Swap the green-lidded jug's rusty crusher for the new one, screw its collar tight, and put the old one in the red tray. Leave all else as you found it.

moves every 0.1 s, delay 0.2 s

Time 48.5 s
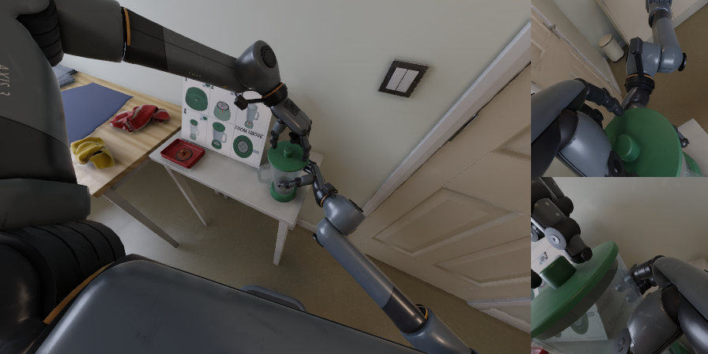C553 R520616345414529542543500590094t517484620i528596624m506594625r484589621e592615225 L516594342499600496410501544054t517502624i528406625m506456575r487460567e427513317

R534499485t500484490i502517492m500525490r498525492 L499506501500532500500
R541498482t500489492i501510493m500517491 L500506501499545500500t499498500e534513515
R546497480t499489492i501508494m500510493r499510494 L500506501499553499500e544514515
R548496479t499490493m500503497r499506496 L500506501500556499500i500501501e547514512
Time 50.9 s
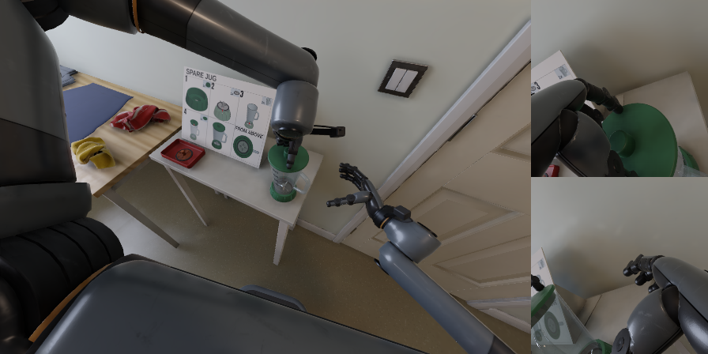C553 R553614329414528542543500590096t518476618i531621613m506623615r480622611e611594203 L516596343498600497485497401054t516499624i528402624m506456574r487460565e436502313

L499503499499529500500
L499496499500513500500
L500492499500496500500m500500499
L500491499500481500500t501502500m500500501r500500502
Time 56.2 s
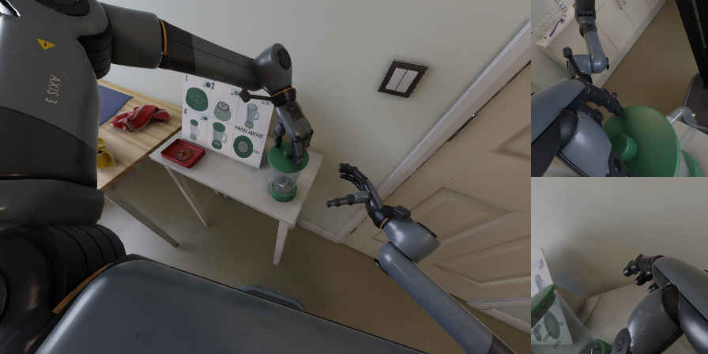C553 R553614329414529542544500590096t518476618i531621613m506623615r480622611e611594203 L516596342500600497448503586055t518502624i528406625m506456575r487460567e438519323

L501507501499555499500t498497500i500501500e543505500
L501507500499555499500t497498500
L501507500499556500500t496498500i500502500
L502507500499556500500i500503500
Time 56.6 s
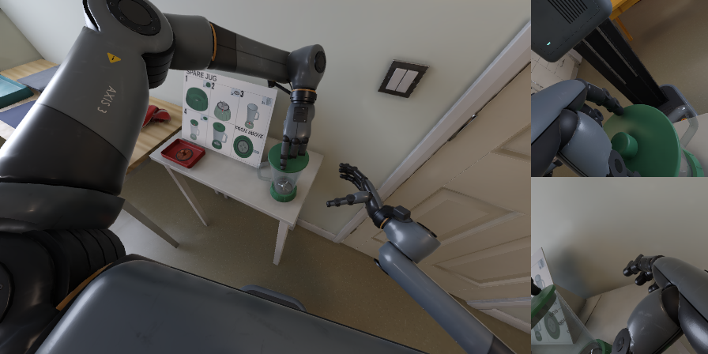C553 R553614329414529542544500590096t518476618i531621613m506623615r480622611e611594203 L516596343501600496526503596055t519502624i528405625m506456575r487460567e457522326

L502507499499555500500t495498500
L502507499499555500500i499504500e511484491
L501507499499555500500i499505501e504480490
L501507498499556500500
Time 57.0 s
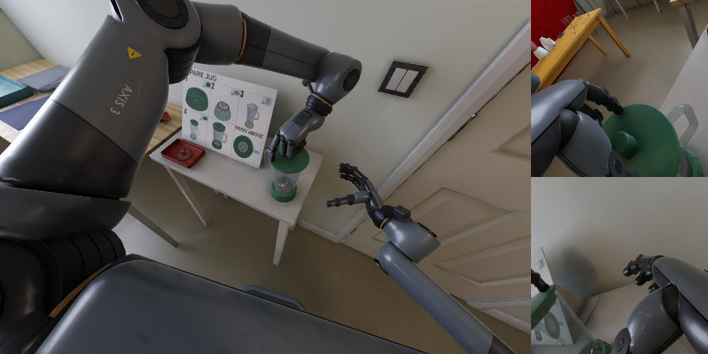C553 R553614329414528542543500590096t518476618i531621613m506623615r480622611e611594203 L516596343499600496588502547055t518501624i528404624m506456575r487460567e466519323

L501507498499556500500t496499500i499506501
L501507498499555500500i499508501
L500507498499555500500t496500500
L500507498499555500500t497501500i499509502e470486494
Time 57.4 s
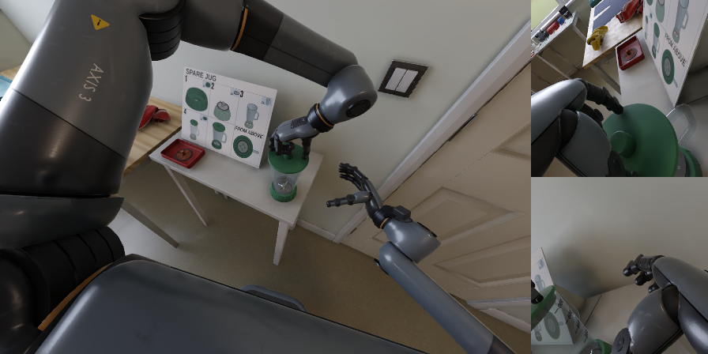C553 R553614329414528542543500590096t518476618i531621613m506623615r480622611e611594203 L515597343498600497595501468054t517500624i528402624m506456575r487460567e464509319

L500508498499551500500i499510502e469490495
L499509498499546501500t499502500e467495497
L499510498499544501500t500502499i499510501e466500498
L499510498499543501500t501502499i499510501e464504498
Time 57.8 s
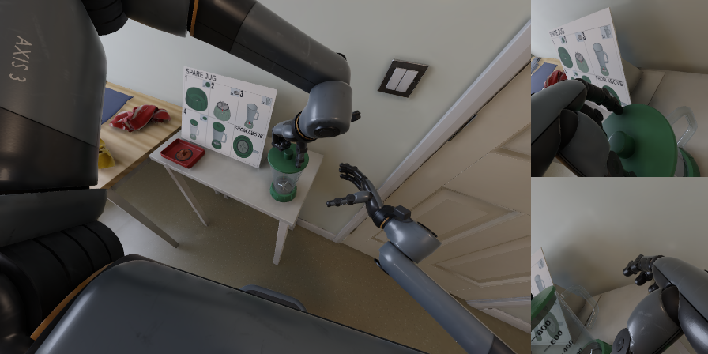C553 R553614329414528542543500590096t518476618i531621613m506623615r480622611e611594203 L516597343498600498544499410053t514500624i528404625m506456575r487460567e451503316

L499510498499540501500t502502500e465507498
L498510497499536501500t503501500i499510501e468509498
L498510497499532501500t500501500e473510498
L498510498499528501500
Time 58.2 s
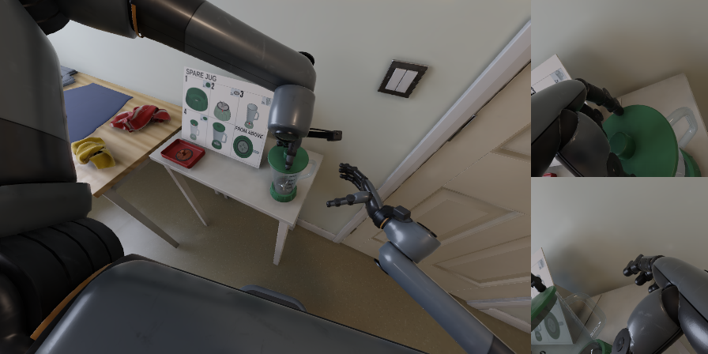C553 R553614329414528542543500590096t518476618i531621613m506623615r480622611e611594203 L516598344498600498484498401054t517501623i528406625m506456575r487460567e436503314

L498510499499523501500t497500500
L498509499499517502500t496499500i499507500
L498509499498510502500i500506500
Lt496497501i499505501
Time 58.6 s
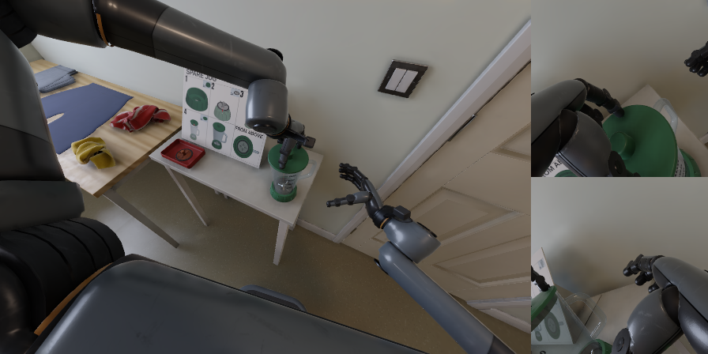C553 R553614329414528542543500590096t518476618i531621613m506623615r480622611e611594203 L516597343499600499447499415055t519503623i528408625m506456575r487460567e425506313

hold
hold
Lt498497500
Li499504500
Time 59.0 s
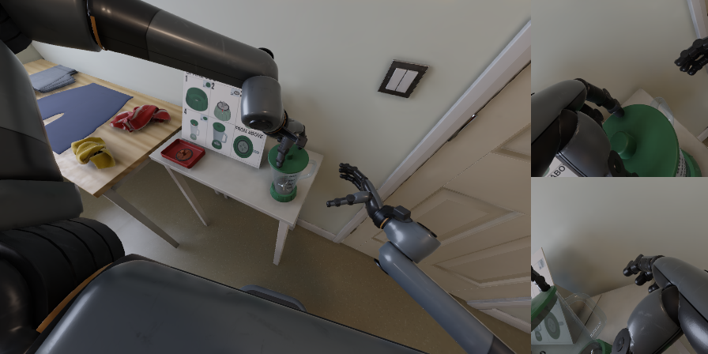C553 R553614329414528542543500590096t518476618i531621613m506623615r480622611e611594203 L516597343499600498441498420054t517503624i528408625m506456575r487460567e423507312

hold
Li500504500
Lt499497500i500503500
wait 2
Lt499496500
hold
Li500503501
Lt500496501
L500509500
hold
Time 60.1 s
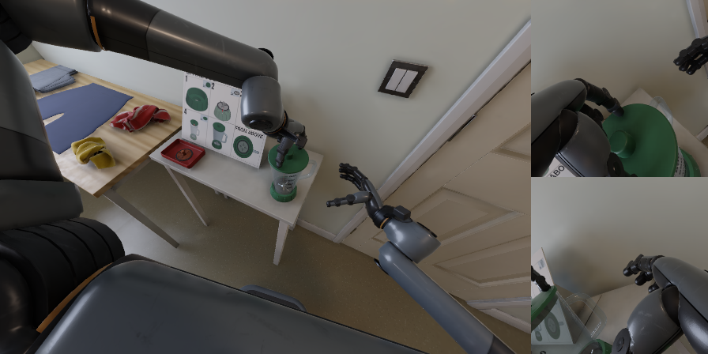C553 R553614329414528542543500590096t518476618i531621613m506623615r480622611e611594203 L516598343499600498440498420054t516502623i528407625m506456575r487460567e423507312

hold
hold
Li500502501
hold
hold
Lt501496501
Li500501500
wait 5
Li500500499
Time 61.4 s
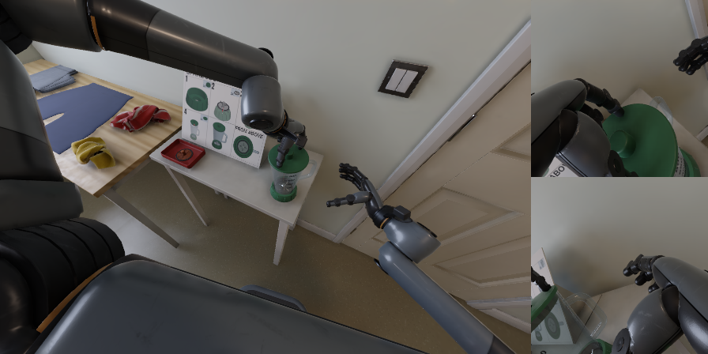C553 R553614329414529542543500590096t518476618i531621613m506623615r480622611e611594203 L516597343499600498440498420053t516501624i528407625m506456575r487460567e423508313

Lt501499501i500497500
L500504499499499501500t502505500i501491500
L499498499500497501500t502510498i501487498
L498486500500494501500t502513497i502486496
L496473500500491501500t500509497i501493497
L485468497500490501500t499504499i500499500
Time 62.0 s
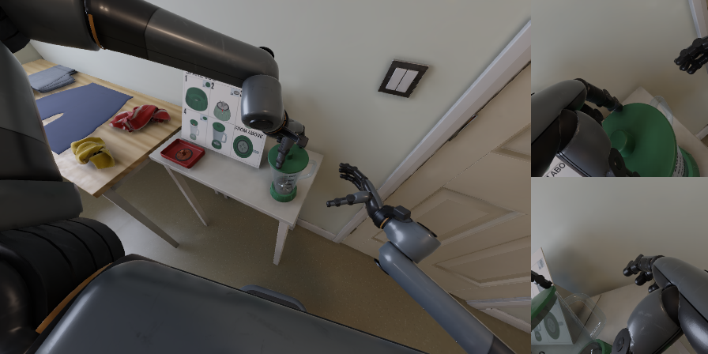C553 R553614329414529542543500590096t518476618i531621613m506623615r480622611e611594203 L515596342498600498443497418065t518508623i529397624m506456575r487460567e423507311

L473468495500490501500t499500500i500502501
L460470495500491500500
L453473495500491500500i500502501e456507466
L459479495500493501500e464509470
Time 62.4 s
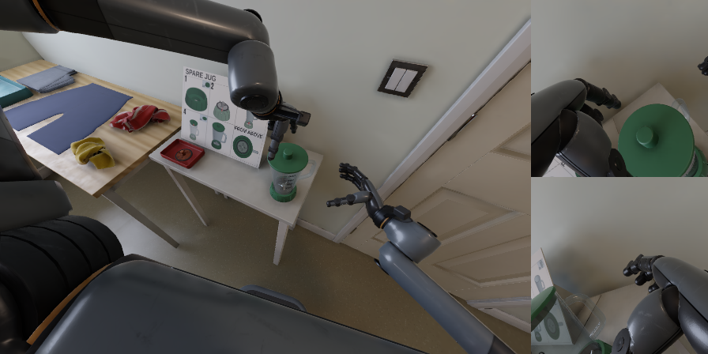C553 R553614329414528542543500590096t518476618i531621613m506623615r480622611e611594203 L507583341497600498455497411073t517514622i529394623m506456575r487460567e416504306

L472485495499495501500e475509479
L486493497
hold
hold
